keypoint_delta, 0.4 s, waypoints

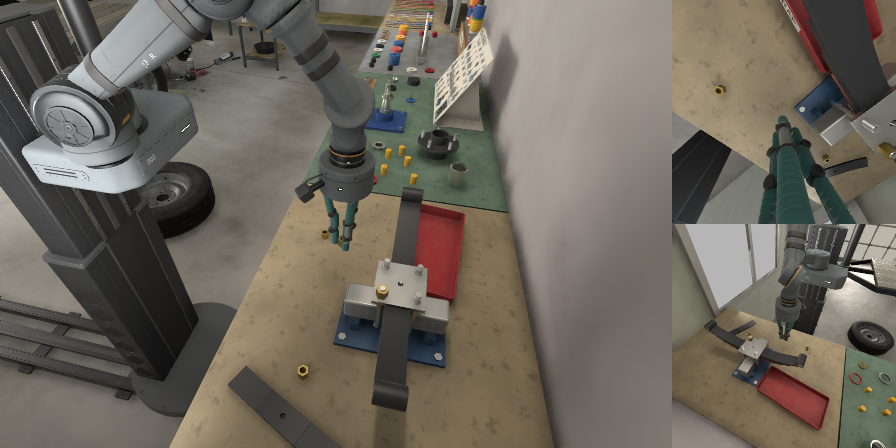R 24 538 535, -1 100 -1, 97 0 -24, 18. Base. Camera 669, 1 68 73, 100 -2 0

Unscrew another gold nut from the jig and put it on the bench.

R453567551509500511491500492
